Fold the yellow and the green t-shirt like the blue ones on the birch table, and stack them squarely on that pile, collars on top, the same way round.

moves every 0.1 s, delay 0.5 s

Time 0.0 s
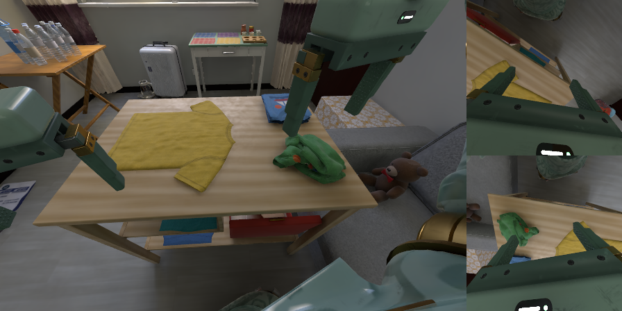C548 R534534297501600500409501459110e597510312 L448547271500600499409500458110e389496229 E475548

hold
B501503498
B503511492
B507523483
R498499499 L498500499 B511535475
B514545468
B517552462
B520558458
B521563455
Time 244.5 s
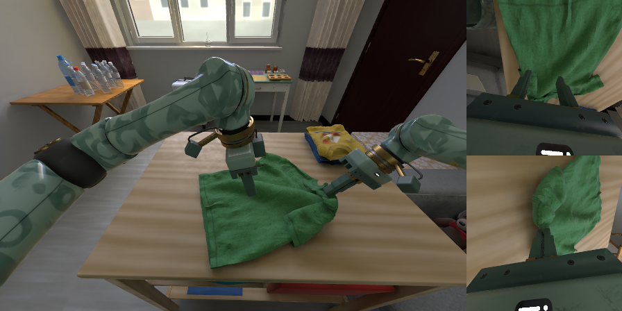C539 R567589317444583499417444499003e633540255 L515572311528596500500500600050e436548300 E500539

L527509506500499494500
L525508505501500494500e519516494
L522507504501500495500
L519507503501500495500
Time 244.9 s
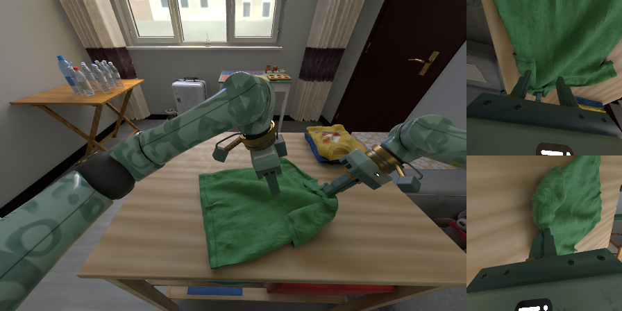C539 R567589317444583499417444499003e633540255 L529575314537593500500500600050e446554299 E500539

L512504502
L504501500
hold
hold
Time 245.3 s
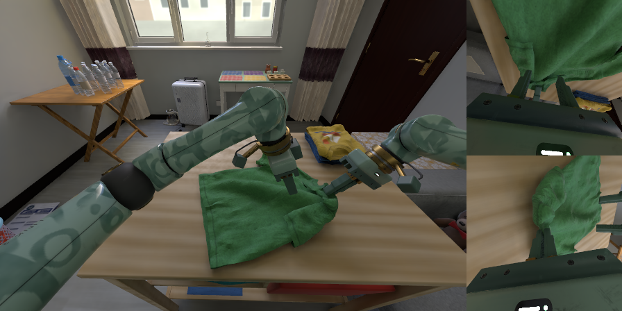C539 R567589317444583499417444499003e633540255 L539578317544590500499500600050e452559297 E500539

L499500501500501500500
L497501502500503501500
L496502504500504501500
L495503505500505502500
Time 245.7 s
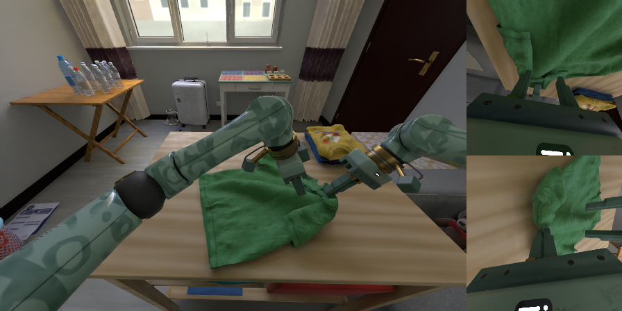C539 R567589317444583499417444499003e633540255 L544580318548588500500500600050e456562296 E500539

L495505506500507502500
L495506507501508503500
L496509508501509503500
L496511508501510503500
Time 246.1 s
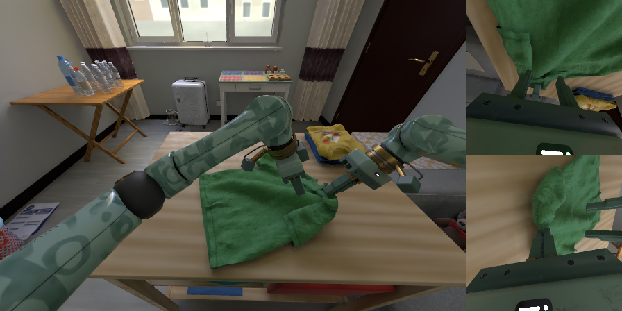C539 R567589317444583499417444499003e633540255 L544581318548588499501500600050e456562296 E500539

L497513507501510503500
L497514507501510504500
L499515506501508503500
L500515505500506502500
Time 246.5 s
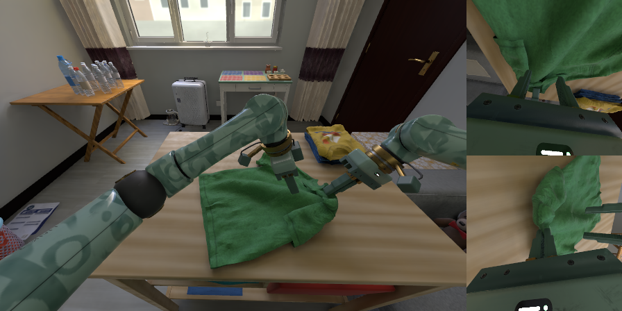C539 R567589317444583499417444499003e633540255 L541583321544590495512500599050e457561295 E500539

L501517504
L502517503
L502517502
L502514502
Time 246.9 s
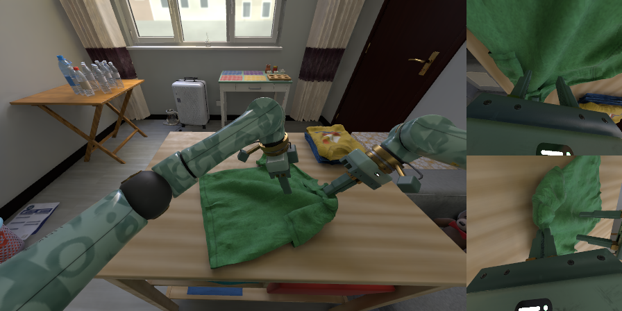C539 R567589317444583499417444499003e633540255 L540588324539591490525500597050e460561295 E500539

L503511501
L502508501501500500500
L501504500
hold
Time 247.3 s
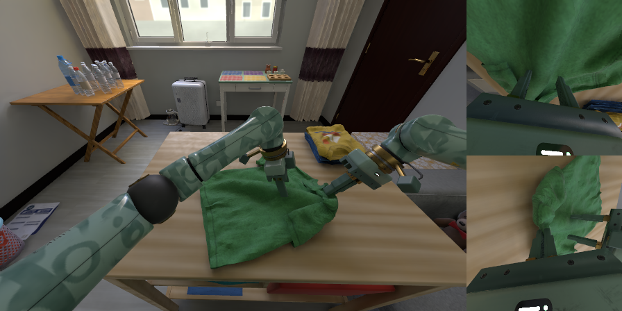C539 R567589317444583499417444499003e633540255 L541595326537592488530500595050e463563293 E500539

hold
hold
hold
L500500499500500500497
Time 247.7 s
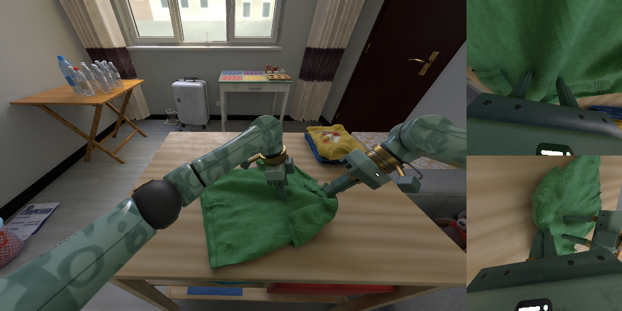C539 R567589317444583499417444499003e633540255 L542601327537592488530500595050e464565292 E500539

hold
L500499500500500500497
L500499500
L500499499500500500497
hold
L499499500500500500497
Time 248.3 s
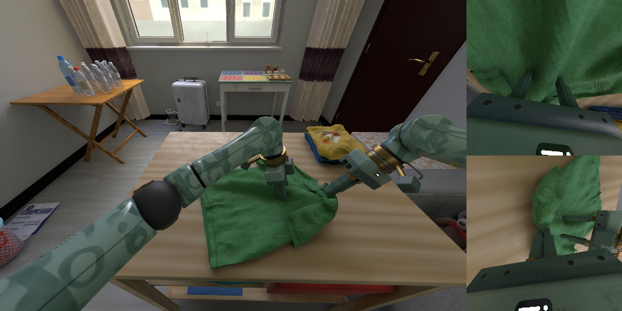C539 R567589317444583499417444499003e633540255 L542601327537592489530500595047e464565292 E500539

hold
L500499500500500500497
hold
L500500499500500500497
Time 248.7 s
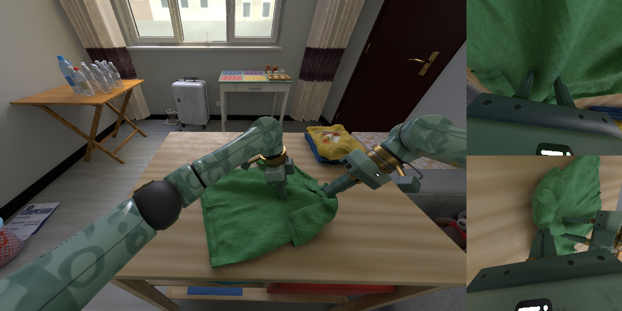C539 R567589317444583499417444499003e633540255 L542601327537592488530500595041e464565292 E500539

hold
L500499499500500500497
L500499499
L500499500500500500497
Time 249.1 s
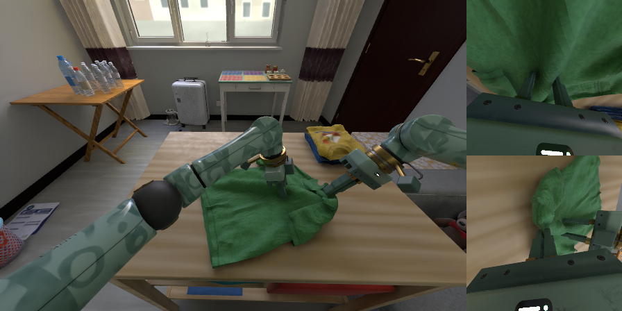C539 R567589317444583499417444499003e633540255 L542601327537592488530500595035e464565292 E500539

hold
L500499500500500500497
hold
L500499499501500500497
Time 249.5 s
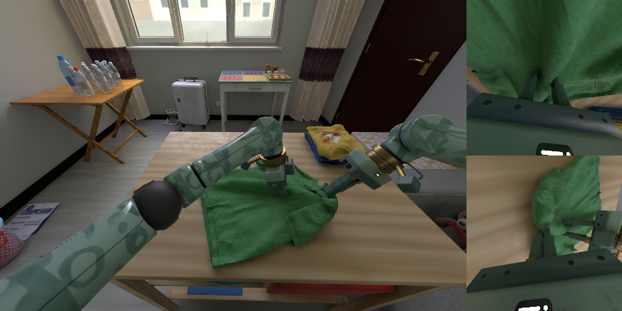C539 R567589317444583499417444499003e633540255 L542601327537592488530500595029e464565292 E500539

hold
L499500499500500500497
hold
L500500500500500500497
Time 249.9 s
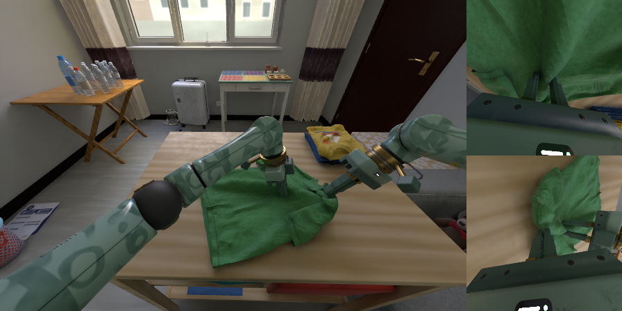C539 R567589317444583499417444499003e633540255 L542601327537592488530500595023e464565292 E500539

L500499500
L500499499500500500497
hold
L500499499500500500497
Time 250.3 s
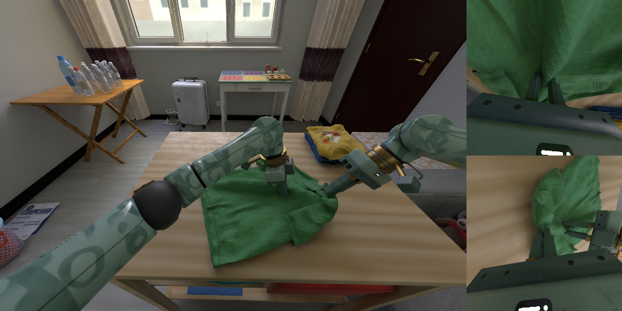C539 R567589317444583499417444499003e633540255 L542601327537592488530500595017e464565292 E500539

hold
L500499500500500500497
hold
hold
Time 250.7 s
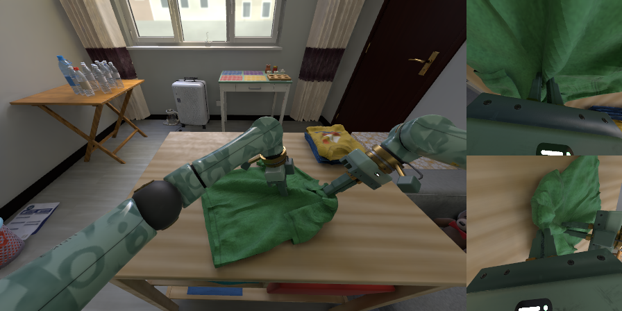C539 R567589317444583499417444499003e633540255 L542601327537592488530500595012e464565292 E500539

hold
hold
L500500499500500500507
hold
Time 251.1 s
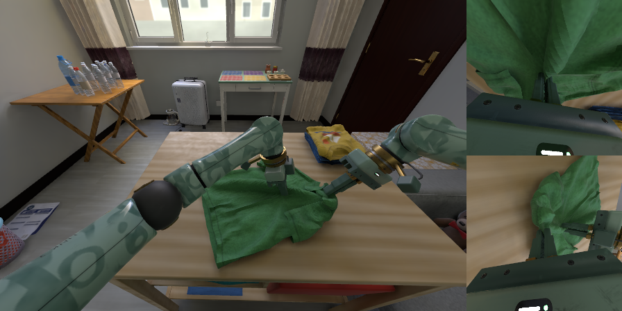C539 R567589317444583499417444499003e633540255 L542601327537592488530500595004e464565292 E500539

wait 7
R501500499 L499499500500500500504
R503500499
R504500499
R505500499
R506500499
R507500499
R508500499
R508500499
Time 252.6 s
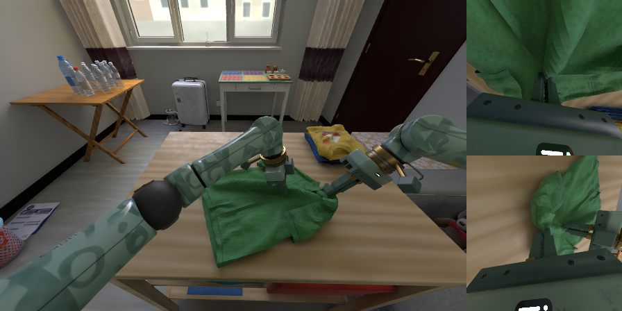C539 R568589317444583499417444499003e633540254 L542601327537592488530500595004e464565292 E500539

R508500499
R508501498
R507501498
R506500499
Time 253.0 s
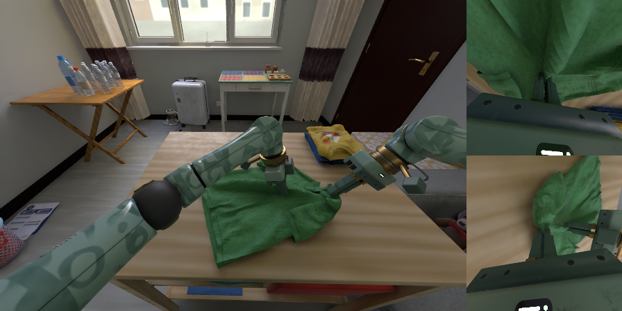C539 R570589317444583499417444499003e634540253 L542601327537592488530500595004e464565292 E500539

R505499499500500500500
R504499499
R503500499
hold
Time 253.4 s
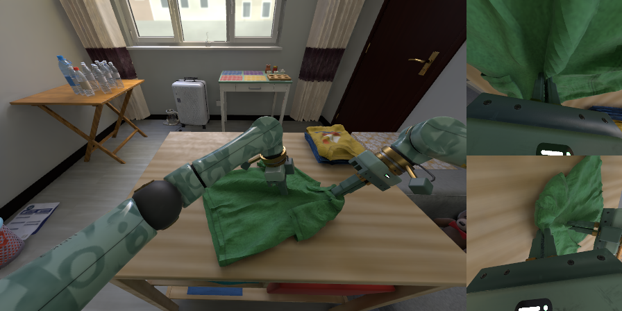C539 R573590316444583500417444499003e634541252 L542601327537592488530500595004e464565292 E500539

L499500500
hold
R501499499500500500490 L499500500501500500490
R502499499
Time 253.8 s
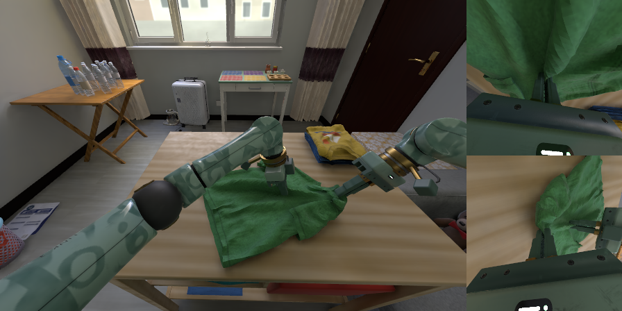C539 R575590316443582500418443499003e635541251 L542601327537592488531500595004e464565292 E500539

R503499499
R504499498
R505499498
R506499498
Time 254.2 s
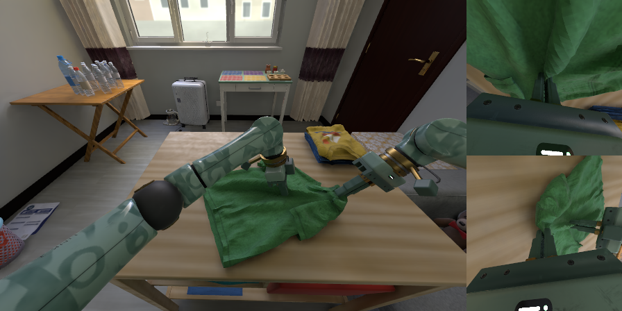C539 R575590316443582500418443499003e635541251 L542601327537592488531500595004e464565292 E500539

R507499498
R507499498
R507499498
R508499498
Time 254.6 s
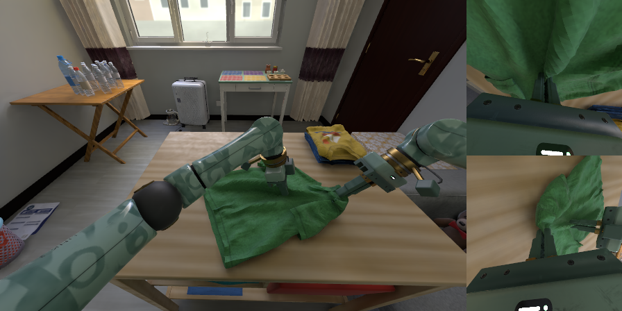C539 R576590316443582500418443500003e635541250 L542601327538592488531499595004e464565292 E500539

R508499498
R505498498
R505499498
R505499498
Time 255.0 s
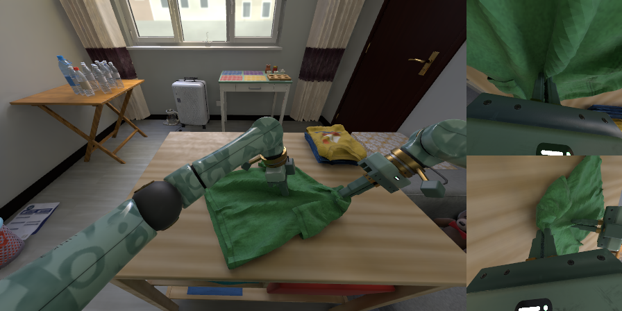C539 R578590316443582500418443500002e635541249 L543601327538592488531499595004e464565292 E500539

hold
R503499499
hold
hold
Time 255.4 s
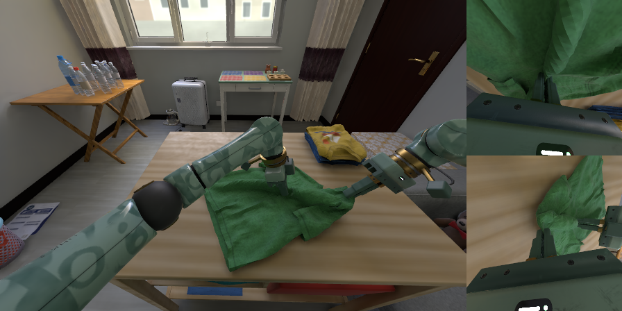C539 R580590315443582500418443500003e636541248 L542601327538592488530499595004e464565292 E500539

R501499499
L498500500500500501536
R498499500
R495499501
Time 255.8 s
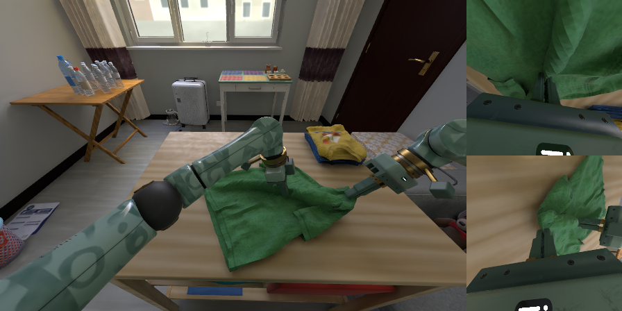C539 R581590315443582500418443500003e636541247 L542601327538592488531499595004e464565292 E500539

R492499502
R492499502 L500498499
L500496499
L500493499
L500489499
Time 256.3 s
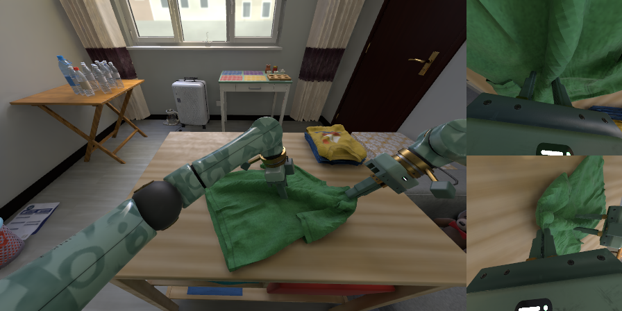C539 R581590315443582500418443500003e636541248 L542601327537592488530500595040e464565292 E500539

L500485498
L500483496
L500483495500499500500
L500484493501498500500
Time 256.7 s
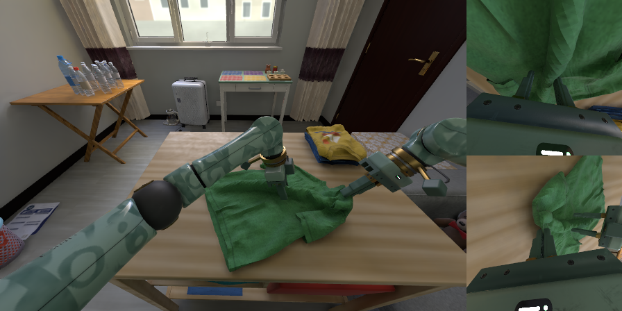C539 R579590316444583500417444500003e635541249 L542601327537592488531500595040e464565292 E500539

L501485492502496501500
L502487489503494501500
L504487486504492501500
L506489483505492501500
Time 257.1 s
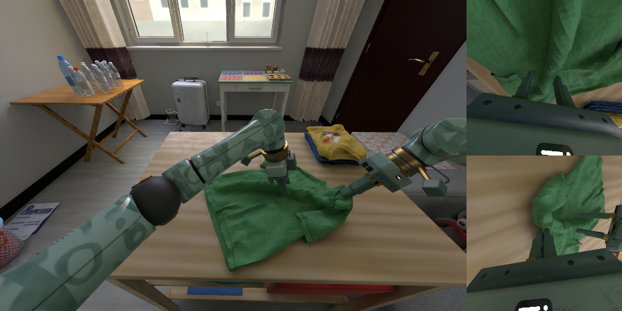C539 R579590316443582500418443500003e635541249 L542595326537592488531500595040e464562293 E500539

L508490481505493502500
L509492480504493502500
L509493480503493501500
L508495481503494501500
